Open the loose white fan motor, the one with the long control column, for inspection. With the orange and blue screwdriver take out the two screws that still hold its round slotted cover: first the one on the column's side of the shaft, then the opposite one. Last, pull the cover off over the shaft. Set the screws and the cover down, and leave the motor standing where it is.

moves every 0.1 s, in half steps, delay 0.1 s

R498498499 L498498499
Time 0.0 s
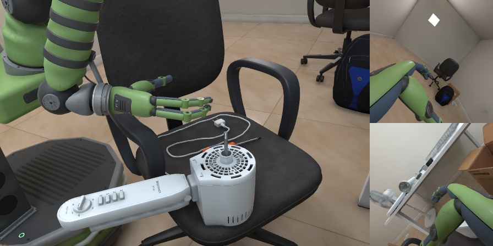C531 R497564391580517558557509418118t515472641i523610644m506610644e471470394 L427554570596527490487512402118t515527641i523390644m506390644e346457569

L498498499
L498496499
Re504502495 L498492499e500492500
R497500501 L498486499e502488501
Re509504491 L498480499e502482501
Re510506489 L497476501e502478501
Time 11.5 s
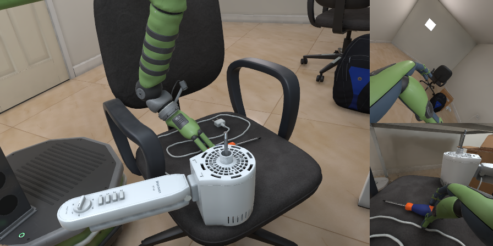C531 R506633433543588519542500409054t521523647i523593644m505593644e491496426 L428492570596527490487512402118t515527641i523390644m506390644e346395569

Rm501500499
hold
Rm501501500
Rt501509499i500491500m501491500
Rt505540495i500481500m501484500
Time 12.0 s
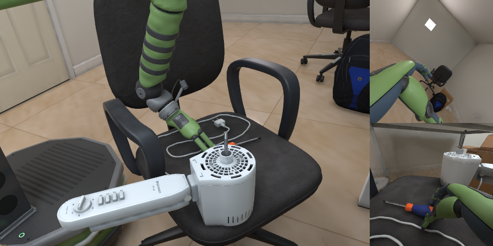C531 R506632433543588520542500409054t521524647i523593644m506593644e491496426 L428491570596527490487512402118t515527641i523390644m506390644e346395569

Ri500482500m500484500
Ri500487500m500487500
Rt503537489i500482499m499484499
Rt503541486m500484498
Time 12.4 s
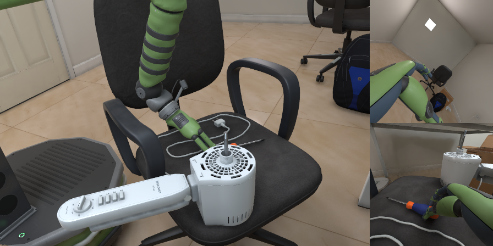C531 R506632433543588520542500409024t526543646i524583645m506582645e491496426 L428491570596527490487512402118t515527641i523390644m506390644e346395569

Ri499482498
Rt500538486
Rt498536487i499480497m500485497
Rt498535488m500486497
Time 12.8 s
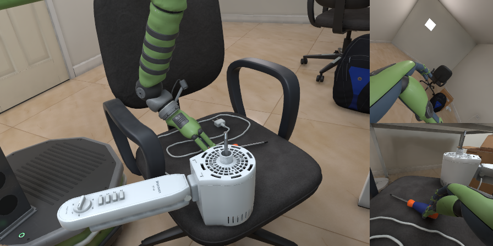C531 R506632433543588519542500409021t529547645i524584645m506582646e491496426 L428491570596527490487512402118t515527641i523390644m506390644e346395569

hold
hold
R498472499
R498440499
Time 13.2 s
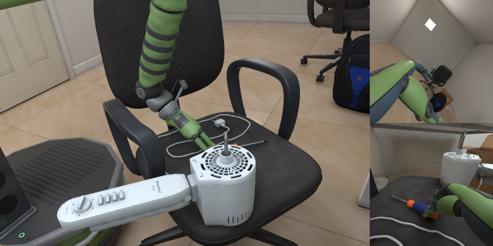C531 R507632433543588519542500409021t528547645i524584645m505582646e491496426 L428491570596527490487512402118t515527641i523390644m506390644e346395569

R501400498499498502500
R501376498497496505500e534384485
R504358493492492512500
R504352487488486521500
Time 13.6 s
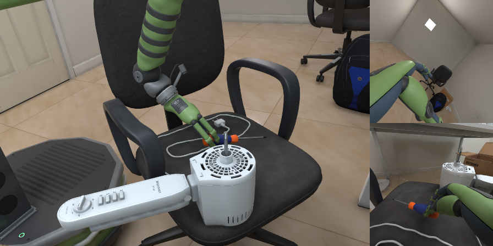C531 R507617433541589519543500410019t528549645i524583645m505582646e495484425 L428491570596527490487512402118t515527641i523390644m506390644e346395569

R507350481481478531500
R510350476476472540500
R511350472471470546500e500296545
R512350470470468548500e484296550
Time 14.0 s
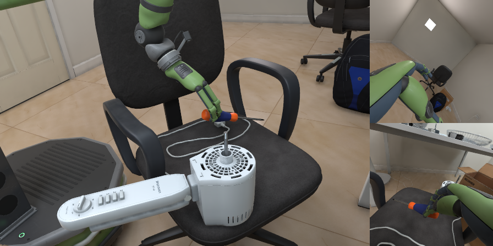C531 R507595429524596513553498415019t528549645i524583645m505582646e500457426 L428491570596527490487512402118t515527641i523390644m506390644e346395569

R511350472469468549500e470304561
R510352471469466549500e458318568
R508358466467466549500e450338571
R508364457466466548500e446360569
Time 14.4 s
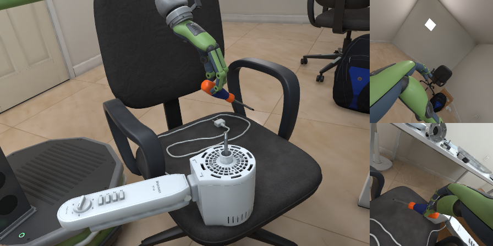C531 R508572424496600498568501426019t528549645i524583645m505582646e496425435 L428491570596527490487512402118t515527641i523390644m506390644e346395569

R503376444462468546500e450388562
R498386430459468542500
R492398416456468541500
R487408404455466538500
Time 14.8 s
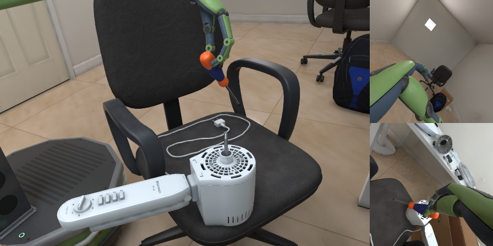C531 R507552413475593475579505439019t528549645i524583645m505582646e488405445 L428491570596527490487512402118t515527641i523390644m506390644e346395569

R482414396451466536500
R479420392452466534500
R479426392452466534500
R479436392453464533500
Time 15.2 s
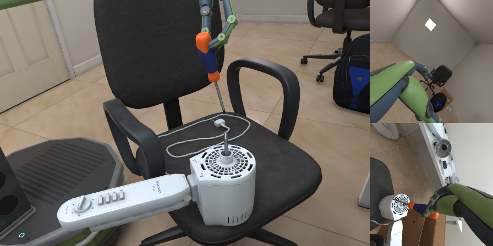C531 R504538396465577447588507453019t528549645i524583645m505582646e484399449 L428491570596527490487512402118t515527641i523390644m506390644e346395569

R479470403457458528500e520530496
R479508416463454522500e537558492
R482548442475454515500
R487574467486458506500
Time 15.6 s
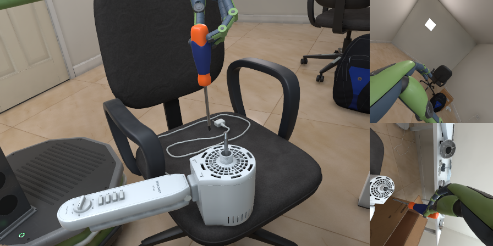C531 R501533379469557424595512471019t528549645i524583645m505582646e486401449 L428491570596527490487512402118t515527641i523390644m506390644e346395569

R488578488496466503500
R489570495500474500500
R492546498503482499500
hold
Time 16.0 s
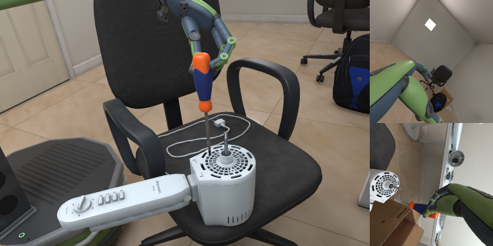C531 R501544376483554417598514489019t528549645i524583645m505582646e494416447 L428491570596527490487512402118t515527641i523390644m506390644e346395569

hold
hold
hold
R498470504
R500440509
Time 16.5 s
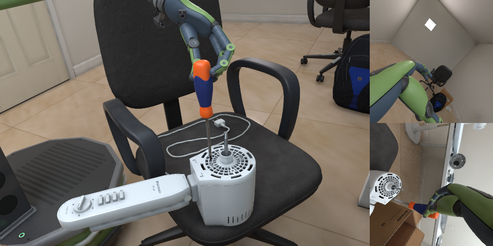C531 R501547376486554417599513492019t528549645i524583645m505582646e495419446 L428491570596527490487512402118t515527641i523390644m506390644e346395569

R502412528506506496500e450398502
R506408547514514494500e435380502
R510438570526524488500
R515480588537532484500
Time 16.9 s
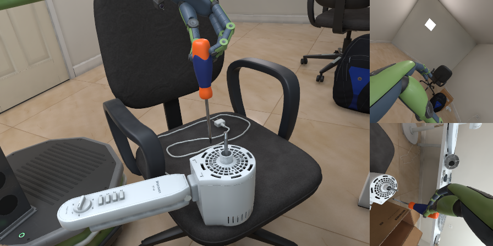C531 R501536380484557419599512490019t528549645i524583645m505582646e489407446 L428491570596527490487512402118t515527641i523390644m506390644e346395569

R517518597545536482500
R520538601550540480500
R516548599550540480500
R514554594549542477500
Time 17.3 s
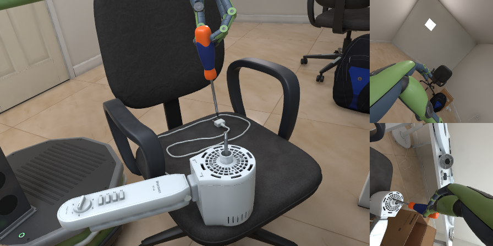C531 R503537395477574437596508474019t528549645i524583645m505582646e483398447 L428492570596527490487512402118t515527641i523390644m506390644e346395569

R511564588548540475500
R506574579545540471500
R503586566544540468500e535560459
R498594555542540465500e542578450
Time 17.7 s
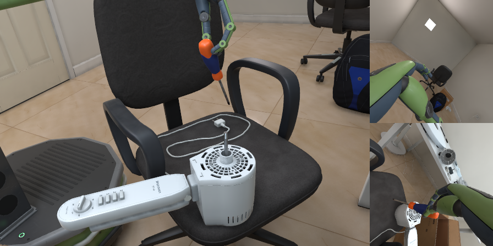C531 R506548411477590464589505455019t528549645i524583645m505582646e485401446 L428491570596527490487512402118t515527641i523390644m506390644e346395569

R494604544539540461500e549600441
R491612538536540458500e550620438
R488616534535540455500
R486618533535540455500
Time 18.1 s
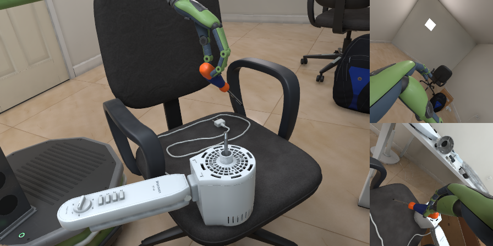C531 R506562419488598486579501439019t528549645i524583645m505582646e493415438 L428491570596527490487512402118t515527641i523390644m506390644e346395569

R484620532535540455500
R484622532534540457500
R484626532534540457500
R485632531532538458500e500688458
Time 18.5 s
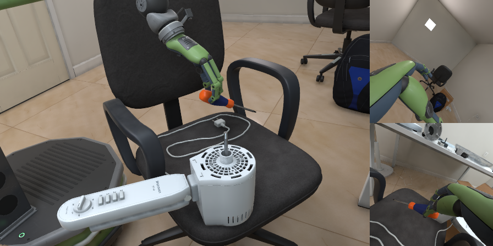C531 R506581426511599504564497423019t528549645i524583645m505582646e499439429 L428491570596527490487512402118t515527641i523390644m506390644e346395569

R487636527526532464500e488686465
R489638522521526470500e478676476
R491634513513516482500e473656491
R493626505e470634501
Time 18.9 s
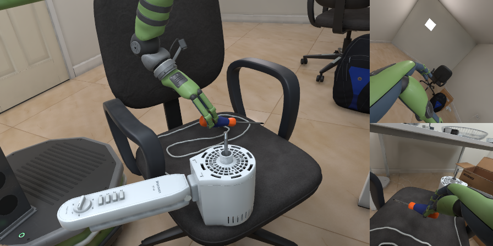C531 R505605432535592517546499411018t528549645i524583645m505582646e498468423 L428491570596527490487512402118t515527641i523390644m506390644e346395569

R496608503
R497590501501502498500
R498570499
R498552499
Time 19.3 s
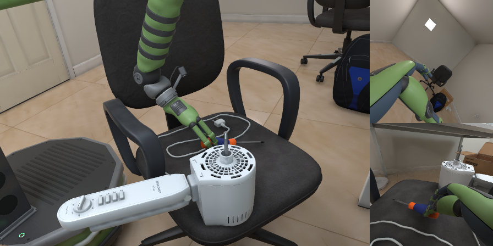C531 R505624432540590518542500409018t528549644i524583645m505582646e494487424 L428491570596527490487512402118t515527641i523390644m506390644e346395569

R498530499
hold
R498504499
hold
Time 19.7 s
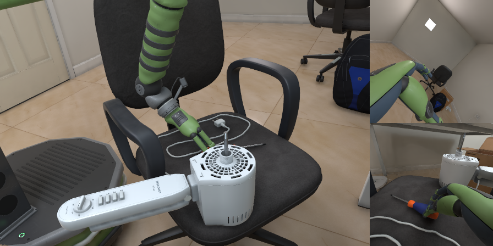C531 R505631432540590518542500409019t528549645i525583645m505582647e492494425 L428491570596527490487512402118t515527641i523390644m506390644e346395569

hold
hold
Rt492480502i500512500m500512500
Rt491472502i500519499m499518499
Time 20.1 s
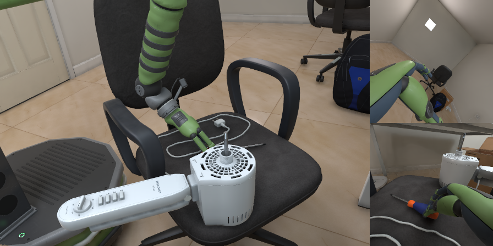C531 R505631432540590518542500409019t528549645i525583645m505582647e492494425 L428491570596527490487512402118t515527641i523390644m506390644e346395569

Rt492472502i500523498m499519499
Rt497483501i500509499m500508499
Rt500499500i499494500m501496499
Rt500504500i499489500m502492498
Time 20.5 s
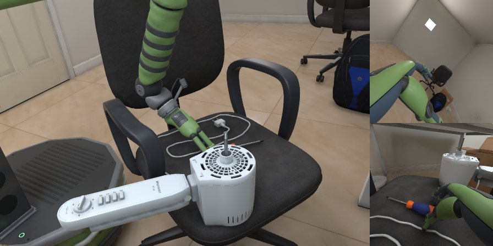C531 R505631432540590518542500409066t519520647i525603644m504600646e492494425 L428491570596527490487512402118t515527641i523390644m506390644e346395569

Ri499492500m501493499
Ri499496500m501497499
Rt500501500
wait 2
R502500501496500503500
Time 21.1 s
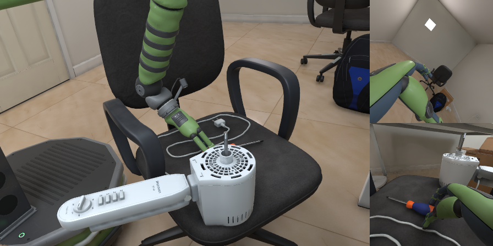C531 R505631432540590518542500409052t519525647i523592644m506592644e492494425 L428491570596527490487512402118t515527641i523390644m506390644e346395569

R506504501492500507500
R508506502488498510500
R509506500488498512500
R509506500488498510500
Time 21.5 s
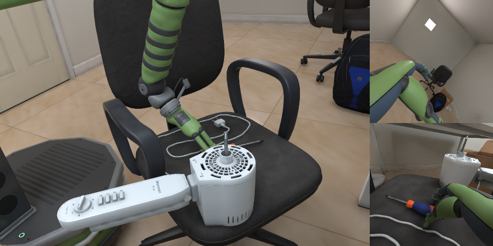C531 R506632432536592515542498409052t519525647i523592644m506592644e492494427 L428491570596527490487512402118t515527641i523390644m506390644e346395569

R507504499491500509500
R504504500493500505500
hold
hold
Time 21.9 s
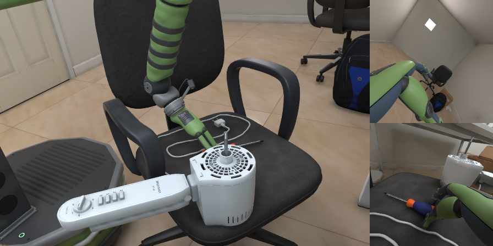C531 R507633432532594510543495410052t519525647i523592644m506592644e493493430 L428491570596527490487512402118t515527641i523390644m506390644e346395569

hold
hold
Rt503523498i500483499m500483499
Rt505538495i500480499m500483500
Rm500484499
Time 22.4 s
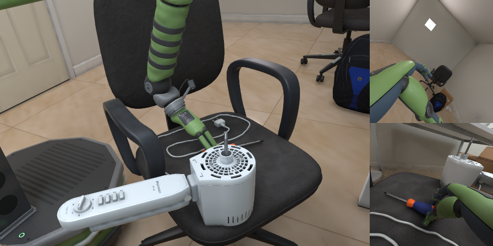C531 R507633432532594509543495410044t520530647i523588644m506589644e493493430 L428491570596527490487512402118t515527641i523390644m506390644e346395569

Rt505537490i500482498m500489499
Rt505541487i500480497m500483498
Rt505541486
Rt504541486i499479497
